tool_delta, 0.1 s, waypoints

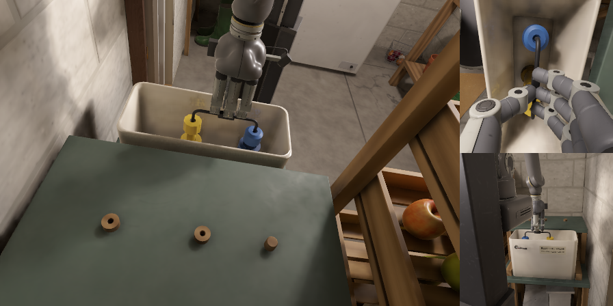R 76 450 508, -1 100 -7, -5 -7 -100, 0, tips 0 -11 175, 30 3 176, 0 7 175, -30 3 176. Camera 1392, 13 76 63, 98 -17 0

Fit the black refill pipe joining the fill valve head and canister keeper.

R500496505502500501501t500507497i500500500m500496502r500500500
